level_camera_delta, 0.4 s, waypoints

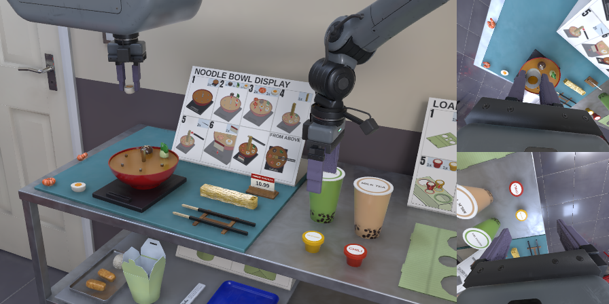R 199 478 962, 0 100 0, -46 0 -89, 94. L -272 419 1402, 0 100 1, 100 0 -7, 30. Base. Camera 1556, 0 40 91, 100 -1 0

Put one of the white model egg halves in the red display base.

R500500500 L561484422500525501470
